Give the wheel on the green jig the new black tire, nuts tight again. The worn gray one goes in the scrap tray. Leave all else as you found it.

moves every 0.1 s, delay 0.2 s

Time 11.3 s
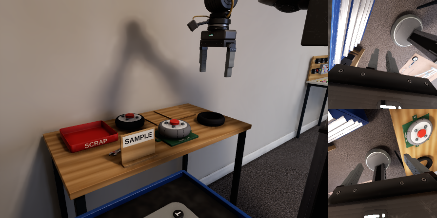C518 R541523418500600500453500588110e528429472 L598523343500600500563500578021e637431303

L500500501 B500500512
R500500501
B503500496
B508500486
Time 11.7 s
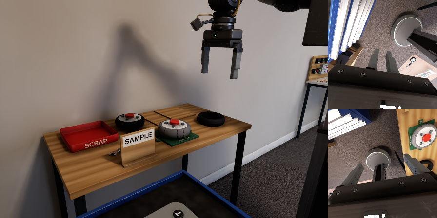C518 R542524410500600500448500585110e526429463 L604523339500600500558500582021e644431301

B515500473
R498501500 L497501500 B521499462
R497501500 B527499452
R497501501500501499500 L496501501500501500500 B533498443
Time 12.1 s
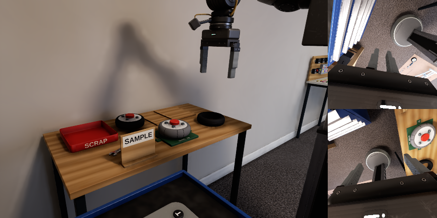C518 R540523413499600500450500587110e525429466 L599523340500600500561500580021e638431300

B537498435
B541497427
R500500502 B544497423
B546497420
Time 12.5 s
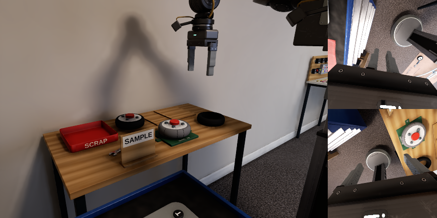C518 R528523426500600500466500594110e523429482 L575523345500600500573500569021e608431300

B548496417
B548496415
B547496418
B545496422
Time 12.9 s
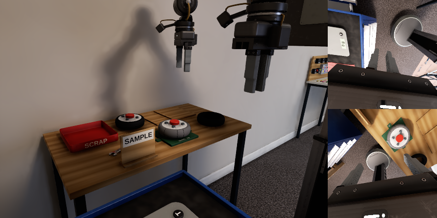C518 R517523449500600500488500599110e524429504 L543523359500600500587500550021e564431307

B542497426
B539497432
B535498441
B530498448
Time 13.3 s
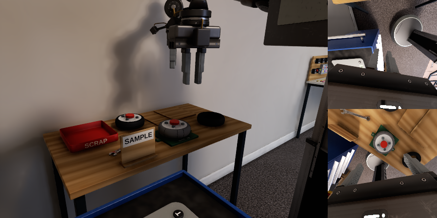C518 R510524474500600500511500599110e530430526 L515524380500600500596500529021e524431325

R501499498 B525498457
B518499468
L502499499 B512499480
R502499498 B505499490
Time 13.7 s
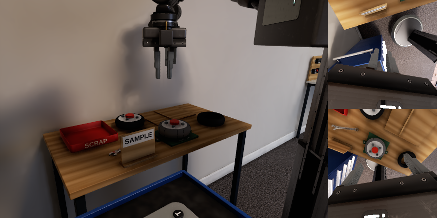C518 R509524489500600500525500597110e536429539 L500524396500600500599500515021e499431341

L502499496 B501499490
B499499481
B500499465
L501500503 B500499451
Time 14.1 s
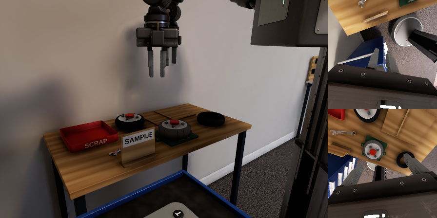C518 R508524495500600500530500595110e538430542 L495524402500600500600500510021e494431346

R500501505 B500499441
L500500505 B500499431
R502500501 B500499425
B500499423
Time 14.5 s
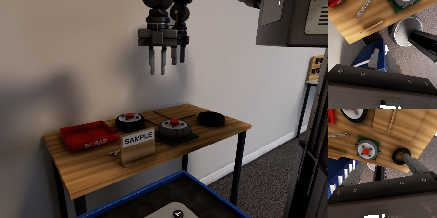C518 R520523506500600500542500591110e555430550 L496524416500600500600500497021e487431360

B499499422
R501499499 B499499424
B499499430
B500499437
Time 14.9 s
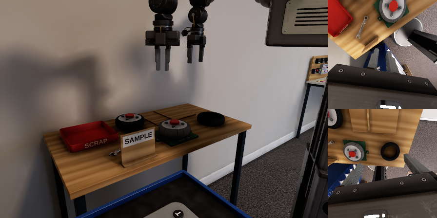C518 R544523524500600500561500580110e587430559 L500523441500600500597500476021e480431389

R499500500 L500500499 B500499447
B499499460
R498499498 B499499475
R498499497 B499499489
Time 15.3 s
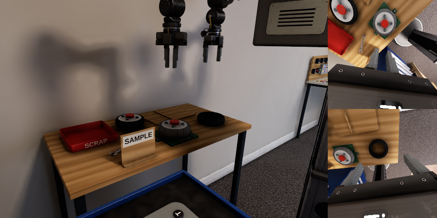C518 R567524535500600500574500567110e616430560 L508523461500600500591500458021e478431413

L498500497
R498500499 L498500498
hold
R500500500500499500500 L501500500500499500500
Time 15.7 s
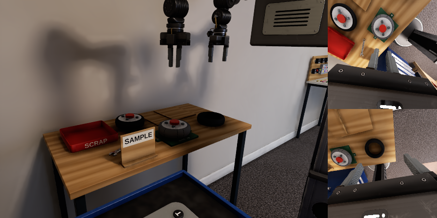C518 R572523536500600500577500564110e622430560 L511523465500600500589500454021e479431419

hold
hold
hold
hold
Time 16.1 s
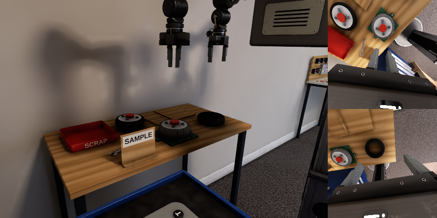C518 R572523536500600500576500564110e622430560 L511523465500600500589500455021e478431419

L500510503 B500500500
L502521507500501500500
L503536511
L503544514500501500500
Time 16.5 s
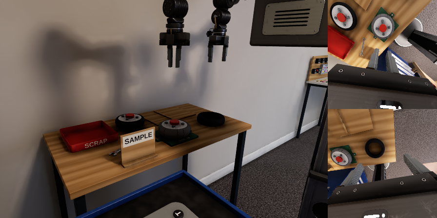C518 R572523536500600500576500564110e622430560 L511523465500600500589500455021e479431419

L503551515500501500500
L504552516501502500500e510537520
L504553515
L504552516501502500500
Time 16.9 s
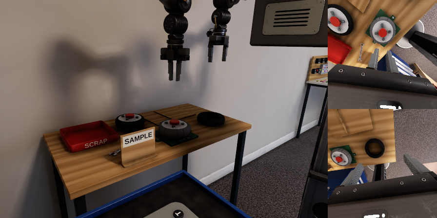C518 R572523536500600500576500564110e622430560 L512540470500600499589500454021e480444426

L504553516500502500500
L504553516
L504551516501502500500
L503547515
